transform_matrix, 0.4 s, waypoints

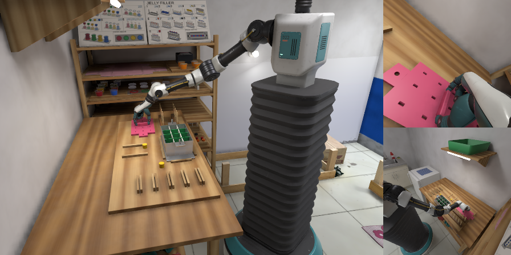R 367 -713 42, 0 0 -100, 83 -55 0, 36, tips 15 11 124, 15 80 125, 6 44 69, -10 40 61, -21 39 55. Base. Camera 1171 526 630, -64 -66 -39, -71 70 -2
matrix: 0.552 0.834 0.000 0.367 0.834 -0.552 0.002 -0.713 0.001 -0.001 -1.000 0.042; gripper: 0.036; thumb: 0.015 0.011 0.124; index: 0.015 0.080 0.125; middle: 0.006 0.044 0.069; ring: -0.010 0.040 0.061; little: -0.021 0.039 0.055
base: 0.000 0.000 0.000

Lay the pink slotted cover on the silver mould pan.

matrix: 0.551 0.834 -0.001 0.374 0.834 -0.551 0.001 -0.713 0.001 -0.002 -1.000 0.107; gripper: 0.021; thumb: 0.017 0.036 0.120; index: 0.018 0.055 0.120; middle: 0.006 0.044 0.065; ring: -0.010 0.040 0.058; little: -0.021 0.040 0.052
